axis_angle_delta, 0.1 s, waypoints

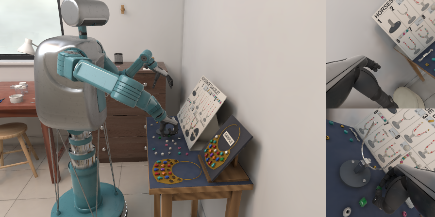R 486 -145 10, 0 0 -100, 94 34 0, 2, tips 18 34 106, 19 58 108, 7 44 72. L 479 279 158, 0 0 -100, -100 0 0, 96, tips 15 12 123, 21 -106 124, 4 -106 125. Base. Camera 360 -1212 581, 8 93 -36, 100 -8 2

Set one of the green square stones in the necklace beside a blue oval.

right position: -0.7 -6.4 3.0; rotation: 0.00 0.00 -1.00 21.3; gripper: 0.0; thumb: 0.0 0.5 -0.2; index: 0.1 -0.7 -0.3; middle: 0.0 0.0 -0.4
left position: 0.1 0.0 0.0; rotation: 0.27 0.94 0.22 0.1
base: 0.0 0.0 0.0
